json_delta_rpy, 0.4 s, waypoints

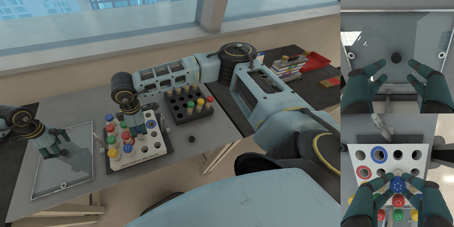R 420 -45 132, 0 0 -100, -99 13 0, 14, tips 19 -14 130, 19 16 130, -19 15 130, -19 -13 130. L 524 271 68, 0 0 -100, 99 -15 0, 43, tips 19 29 131, 19 -30 131, -19 -30 131, -19 30 131. Base. Camera 120 -32 610, 53 -27 -81, -45 -89 0

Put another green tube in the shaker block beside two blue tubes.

{"right": {"position": {"x": 6.4, "y": -67.0, "z": 44.1}, "rotation": {"roll": -0.2, "pitch": 0.0, "yaw": 0.0}, "grip": 0.31, "thumb": {"thumb_x": 0.0, "thumb_y": -11.2, "thumb_z": 1.1}, "index": {"index_x": 0.0, "index_y": 8.3, "index_z": 1.2}, "middle": {"middle_x": 0.0, "middle_y": 9.7, "middle_z": 1.1}, "ring": {"ring_x": 0.0, "ring_y": -11.7, "ring_z": 1.1}}, "left": {"position": {"x": -0.2, "y": -0.7, "z": 0.4}, "rotation": {"roll": -0.1, "pitch": 0.3, "yaw": -0.1}, "grip": 0.39, "thumb": {"thumb_x": 0.0, "thumb_y": 0.1, "thumb_z": 0.0}, "index": {"index_x": 0.0, "index_y": 0.5, "index_z": 0.8}, "middle": {"middle_x": 0.0, "middle_y": 0.5, "middle_z": 0.8}, "ring": {"ring_x": 0.0, "ring_y": -0.3, "ring_z": 0.3}}, "base": {"forward": 0.0, "left": -0.1, "turn_left": 0.0}}
